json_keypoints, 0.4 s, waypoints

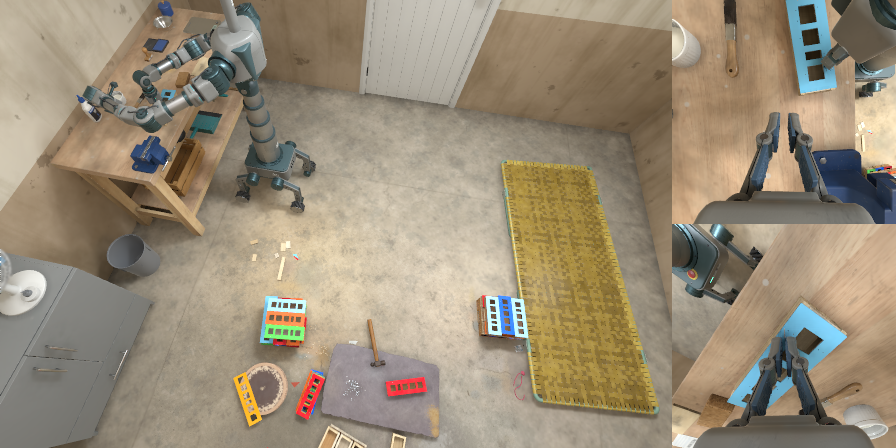R 480 182 902, 0 -1 -100, 72 70 0, 4. L 579 294 989, -3 -43 -90, -100 8 0, 10. Base. Camera -755 1325 2316, 9 -42 -90, -98 -21 0
{"right": {"points": [479.9, 182.3, 1022.3, 471.8, 173.2, 902.3, 488.9, 189.8, 902.2]}, "left": {"points": [583.0, 346.0, 1097.6, 564.3, 295.2, 989.4, 594.6, 292.8, 989.5]}, "base": [0.0, 0.0, 0.000]}

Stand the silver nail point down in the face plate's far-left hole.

{"right": {"points": [479.7, 182.4, 1018.3, 470.4, 172.2, 898.3, 489.8, 191.0, 898.3]}, "left": {"points": [583.0, 346.0, 1097.4, 564.3, 295.2, 989.2, 594.6, 292.9, 989.4]}}
